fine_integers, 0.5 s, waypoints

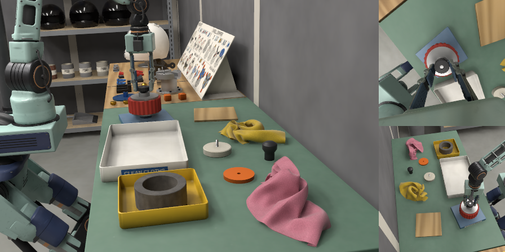R 388 130 143, -1 -1 -100, 98 -21 -1, 43. Base. Camera 378 -1388 480, 11 94 -31, 99 -12 -4
38793,13005,14261,-24462,-19692,182,4284,0,0,0

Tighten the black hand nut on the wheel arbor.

38954,13087,14146,-31192,-3757,26,3332,12,0,-1
